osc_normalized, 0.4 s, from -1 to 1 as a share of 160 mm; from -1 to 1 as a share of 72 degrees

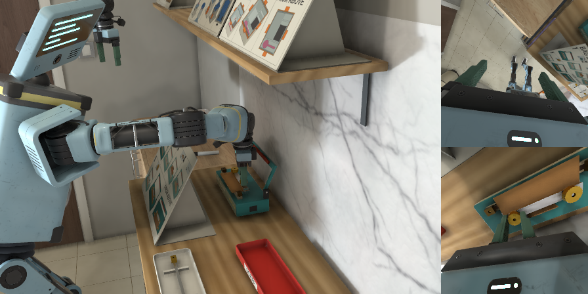R 578 -392 94, 0 1 -100, 63 78 1, 24. L 451 192 455, 0 0 -100, 0 -100 0, 110. Base. Camera -401 -1426 799, 60 70 -38, 74 -67 -5

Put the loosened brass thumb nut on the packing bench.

[0.000, 0.000, 0.000, 0.002, -0.005, 0.615, 1.00, 0.000, 0.000, 0.000, 0.000, 0.000, 0.000, -1.00, 0.000, 0.000, 0.000]
